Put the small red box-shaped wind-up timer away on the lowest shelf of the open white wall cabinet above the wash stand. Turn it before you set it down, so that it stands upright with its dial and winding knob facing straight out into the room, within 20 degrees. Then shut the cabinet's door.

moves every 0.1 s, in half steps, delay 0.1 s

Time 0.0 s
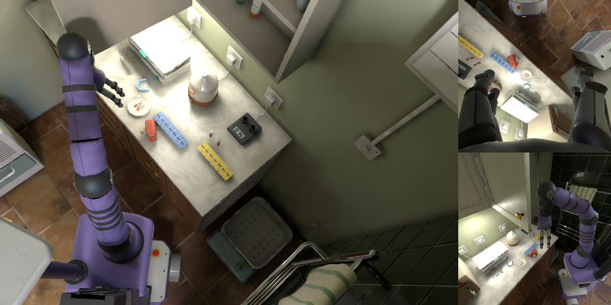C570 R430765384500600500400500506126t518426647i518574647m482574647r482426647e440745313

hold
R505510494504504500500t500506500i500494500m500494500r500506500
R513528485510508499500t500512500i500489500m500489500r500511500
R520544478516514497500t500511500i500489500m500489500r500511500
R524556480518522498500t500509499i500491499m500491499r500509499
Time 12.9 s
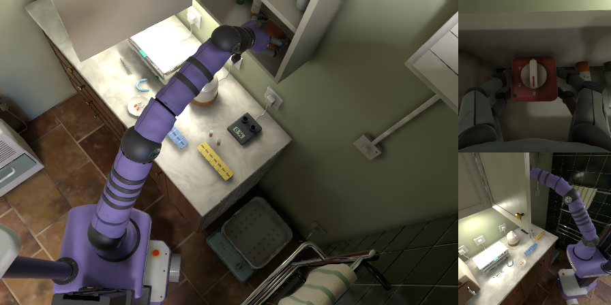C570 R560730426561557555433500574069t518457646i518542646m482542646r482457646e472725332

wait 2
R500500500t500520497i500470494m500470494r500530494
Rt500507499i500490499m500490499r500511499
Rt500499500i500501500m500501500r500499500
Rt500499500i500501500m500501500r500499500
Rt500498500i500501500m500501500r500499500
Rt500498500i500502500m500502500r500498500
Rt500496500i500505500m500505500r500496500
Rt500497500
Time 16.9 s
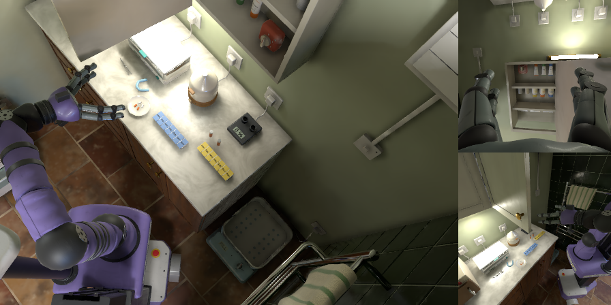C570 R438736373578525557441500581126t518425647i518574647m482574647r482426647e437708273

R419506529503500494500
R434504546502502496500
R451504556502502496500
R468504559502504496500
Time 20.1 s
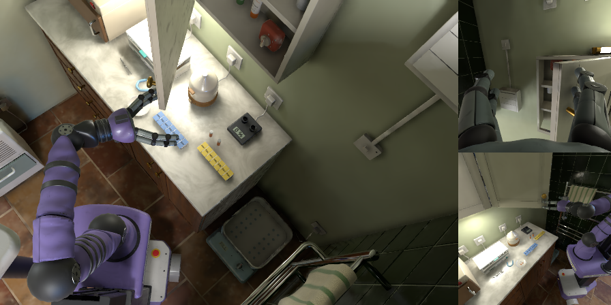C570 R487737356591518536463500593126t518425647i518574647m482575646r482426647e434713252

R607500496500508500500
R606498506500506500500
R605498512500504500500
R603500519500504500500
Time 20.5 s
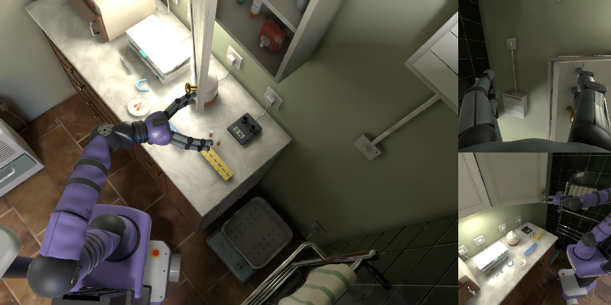C570 R513737355593519531469500595126t518425647i518574647m482575647r482426647e435711258

R602498525500504498500
R599498533500504498500
R593500539
R581500540502502500500
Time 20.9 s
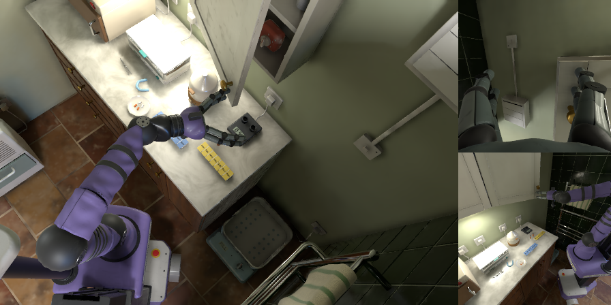C570 R536737361594519528472501596126t518425647i518574647m482575647r482426647e440707274

R569498538
R557498535500502498500
R545498532
R536500527
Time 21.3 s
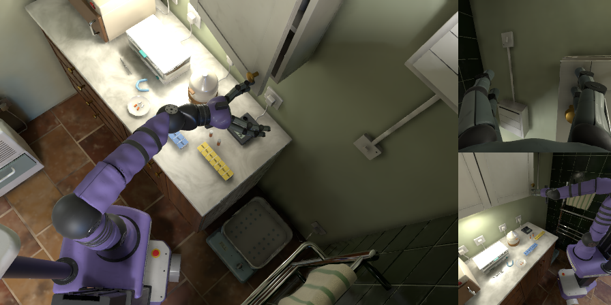C570 R551737369595518526473500596126t518425647i518574647m482574647r482426647e445707287

R528500521
R522498518
R517498514
R509500507
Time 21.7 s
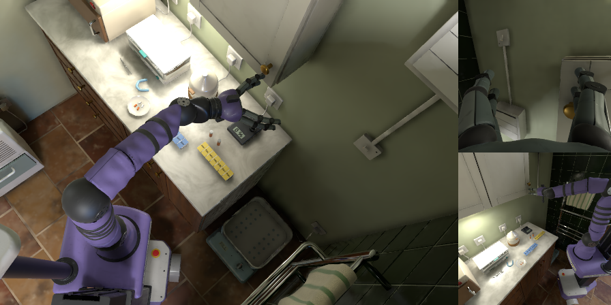C570 R557737374595518526473500596126t518425647i518574647m482574647r482426647e448707293

hold
hold
hold
R481500486
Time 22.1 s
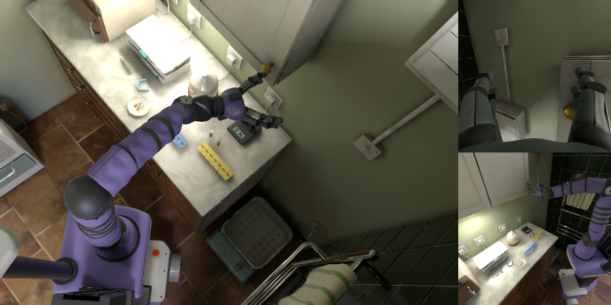C570 R557737374595518526473500596126t518425647i518574647m482574647r482426647e448707294

R463500468
R444498449
R433500440
R428500435
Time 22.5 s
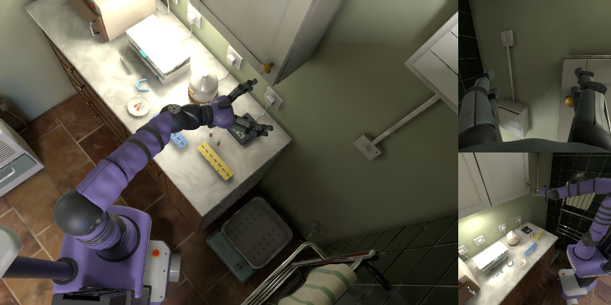C570 R546737364595518527473500596126t518425647i518574647m482574647r482426647e442707280

R431500437
R446500451
R463500468
R481500484
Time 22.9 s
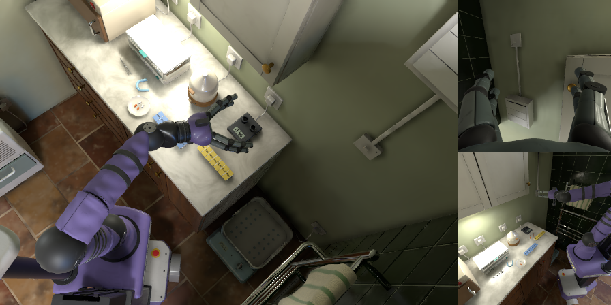C570 R535737354595518527473500596126t518425647i518574647m482574647r482426647e437709266

hold
hold
hold
hold
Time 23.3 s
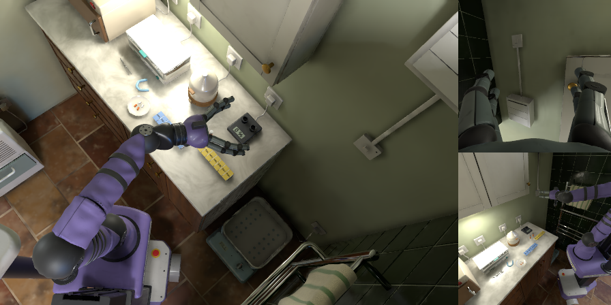C570 R533737352595518526473500596126t518425647i518574647m482574647r482426647e436710263

hold
hold
hold
hold
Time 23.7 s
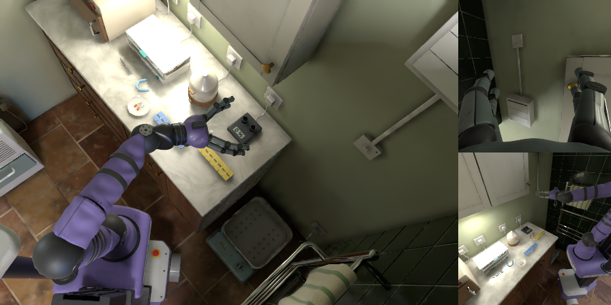C570 R533737352595518526473500596126t518425647i518574647m482574647r482426647e436710263

hold
hold
hold
hold
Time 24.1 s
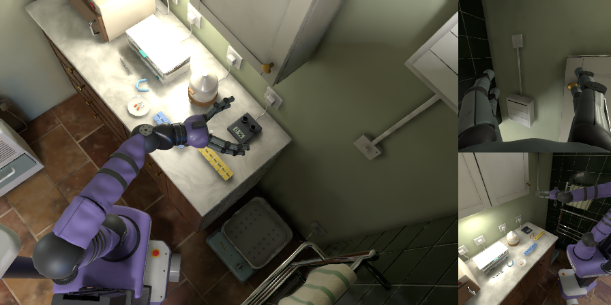C570 R533737352595518526473500596126t518425647i518574647m482574647r482426647e436710263

done
